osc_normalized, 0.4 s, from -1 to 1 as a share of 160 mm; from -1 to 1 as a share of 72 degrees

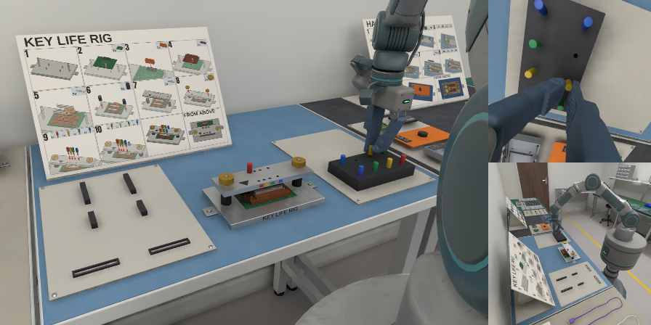R 636 -188 43, 0 0 -100, 93 36 0, 8. Base. Camera -105 198 396, 88 -11 -45, -12 -99 2

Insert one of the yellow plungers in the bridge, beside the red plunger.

[-0.072, 0.198, 0.258, 0.000, 0.000, 0.000, 0.87, 0.000, 0.000, 0.000]
